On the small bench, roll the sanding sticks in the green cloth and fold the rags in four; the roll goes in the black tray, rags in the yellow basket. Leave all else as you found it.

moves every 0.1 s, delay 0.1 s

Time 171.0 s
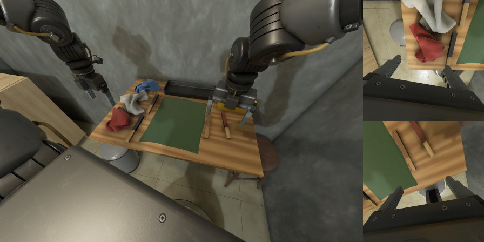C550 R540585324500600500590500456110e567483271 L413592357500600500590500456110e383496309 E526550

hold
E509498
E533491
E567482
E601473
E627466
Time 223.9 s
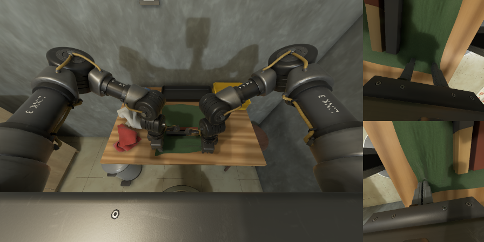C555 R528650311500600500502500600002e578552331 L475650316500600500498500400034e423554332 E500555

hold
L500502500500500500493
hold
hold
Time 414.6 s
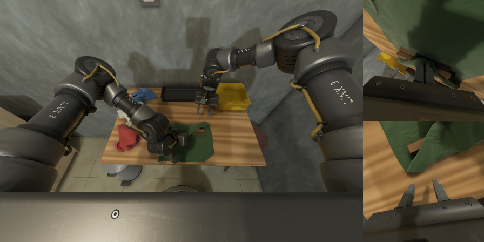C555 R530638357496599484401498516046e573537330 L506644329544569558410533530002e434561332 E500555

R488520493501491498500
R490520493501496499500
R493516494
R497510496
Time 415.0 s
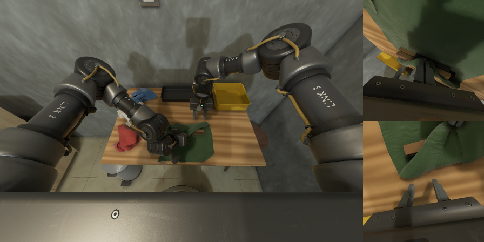C555 R526646354500599486400500502046e566542331 L505644329544569558410533530002e434561332 E500555

R499505498
hold
hold
hold
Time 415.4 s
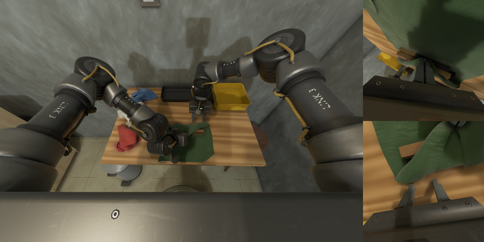C555 R525649354500599486400500502046e566544331 L505644329544569558410533530002e433561332 E500555

R500501498501500500503
R500502497
R499504495503500500500
R499504494504500500500
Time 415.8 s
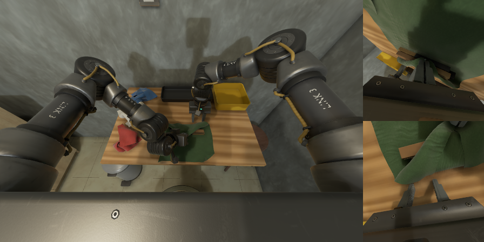C555 R525649353500599487400500502049e566544331 L505644329544569558410533530002e433561332 E500555

R499504492
R500503492502500500500
R500502493
R500501495500500500489
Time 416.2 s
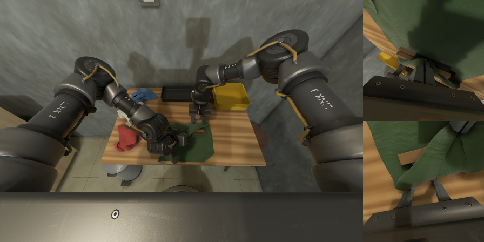C555 R524651350500600491400500502049e568545331 L505644329544569558410533530002e433561332 E500555

R499501498
R498500499500500500490
R498500500500500500490
R498500500500500500490
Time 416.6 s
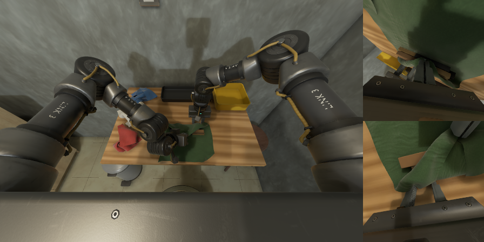C555 R524651349500600491400500502039e568545331 L505644329544569558410533530002e433561332 E500555

R498500500500500500490
R498500500500500500490
R498500500500500500490
R498500500500500500490
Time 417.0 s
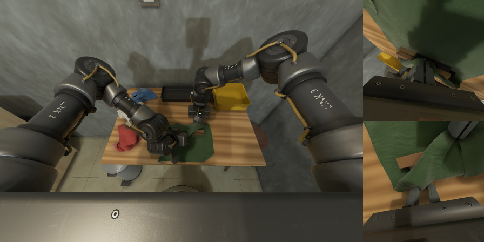C555 R523651349500600491400500502019e568545331 L505644329544569558410533530002e433561332 E500555

R498500500500500500491
R498500500500500500495
hold
hold
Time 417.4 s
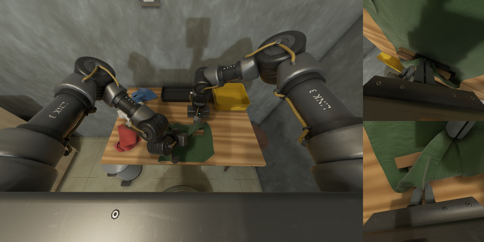C555 R522651349500600491400500502009e567545331 L505644329544569558410533530002e433561332 E500555

hold
hold
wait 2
R501496499500502500500
R502493499500504500500
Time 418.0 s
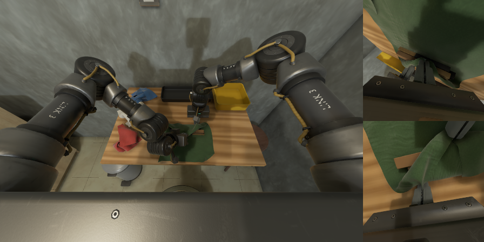C555 R522651349500600491400500502002e567545331 L505644329544569558410533530002e433561332 E500555

R504488499500508499500
R506486498499512499500
R508486496498515499500
R510490494497517499500
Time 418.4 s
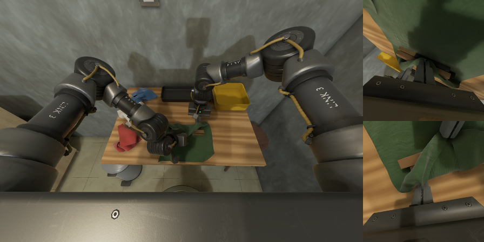C555 R524646348499600491401501515002e569543331 L505644329544569558410533530002e433561332 E500555

R510493493496517500500
R510495493496517500500
R510495494496517500500e515499498
R510496493496517499500e514499498
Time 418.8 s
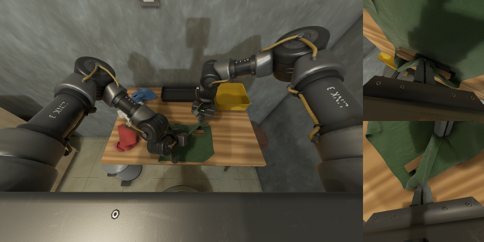C555 R528643346497599486408503540002e577542330 L505644329544569558410533530002e433561332 E500555

R509496492495517499500e513500498
R508496492495517499500
R508497492494517498500
R507497491494517498500
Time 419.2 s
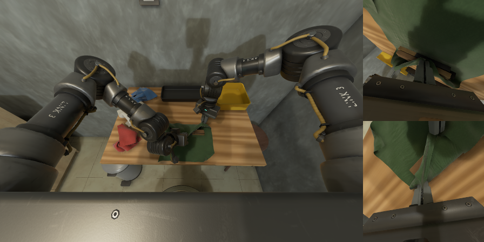C555 R531642343495598481419506558002e581542330 L506643329544569558410533530002e434560332 E500555

R506498490494517498500
R506498490494516498500
R506498491493516498500
R506498491493516498500
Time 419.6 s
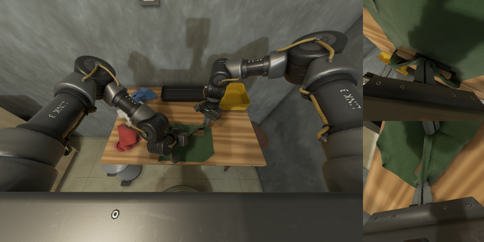C555 R533641339492596475434514574002e586544329 L506643329544569558410533530002e434560332 E500555

R505499490493516497500
R505499490492516497500
R504500490492516497500
R503501490492516496500
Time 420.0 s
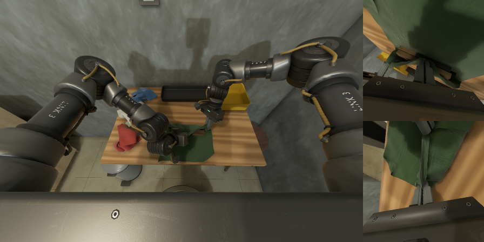C555 R535641335489593466455525586002e590548328 L506643329544569558410533530002e434560332 E500555

R502503489492515496500
R502504489492515496500
R501505489491515496500
R501506489491514495500
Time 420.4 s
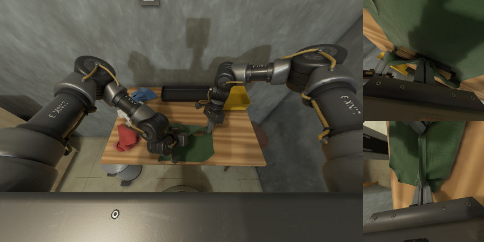C555 R536642330486590459475537589002e592552328 L506643329544569558410533530002e434560332 E500555

R500507490491512495500
R500508492492511495500
R500507494494508496500
R500505496497505497500
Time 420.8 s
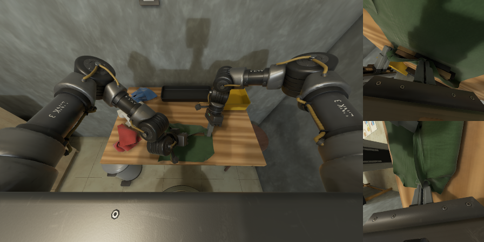C555 R536645327485586452490547588002e591555328 L505644329544569558410533530002e434560332 E500555

hold
hold
hold
R500500500500500500518 L500500500500500500524
hold
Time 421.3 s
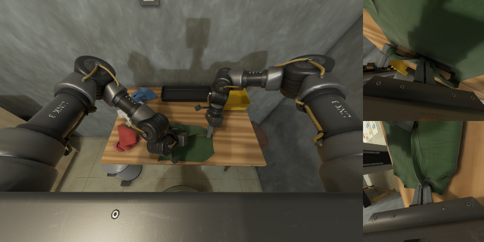C555 R536646327485586451493549587002e591557328 L505644329544569558410533530002e434560332 E500555

hold
hold
hold
hold
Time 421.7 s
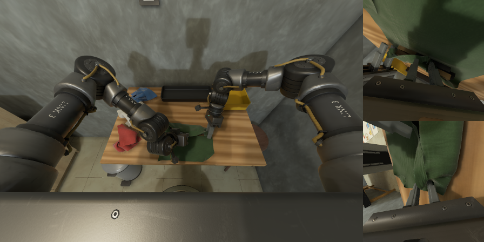C555 R536646326485586451494549587020e591557328 L505644329544569558410533530026e434560332 E500555

R500499500
R502497501 L498496497
R504493502e502491501 L495491495499500501514
R508486504 L492482493497499502500
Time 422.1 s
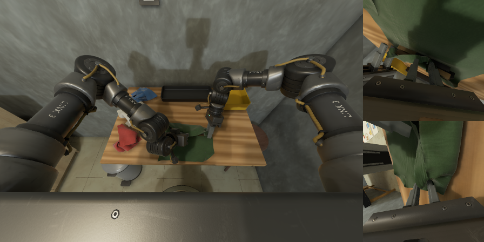C555 R537645327485586451494549587020e591556328 L505642327544569557410533530026e436558332 E500555

R510481505501499501520 L489476496494498503500
R511480503504497502500 L488477503490497506500
R509483499507495502500 L488482510487496508500
R505488495509494502500 L489485514486496509500
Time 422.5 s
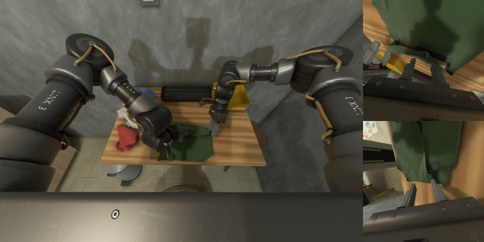C555 R540638328485588455489544589040e596549326 L500634328537579550407529523040e438543332 E500555

R503492494509494502500 L490487515485496508500
R502495493509494503500 L492487515485496508500
R501496493510494503500 L492488516485496508508e490475495
R501496492510493503500 L492492517485496509500
